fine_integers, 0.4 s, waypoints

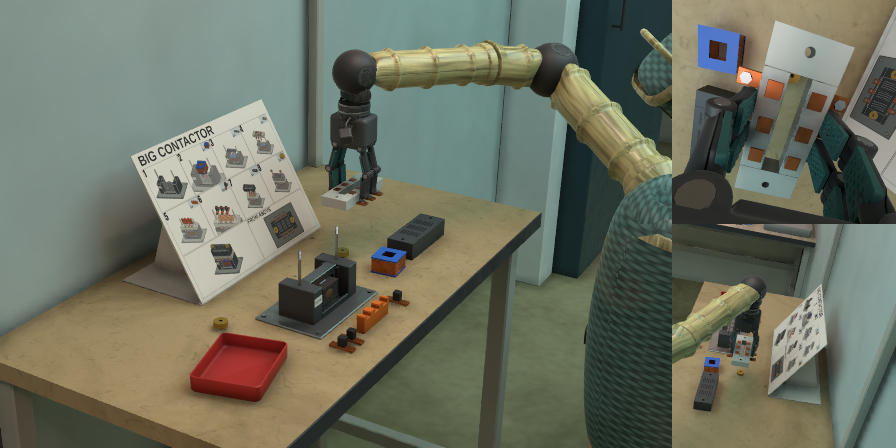R 727 -147 149, 0 0 -100, 100 -8 0, 58. Camera -101 1670 937, 39 -83 -40, -90 -44 1
72710,-14748,14922,-23070,-21277,30,5752

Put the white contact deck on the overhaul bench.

73954,-21924,8922,-23116,-21357,99,4628
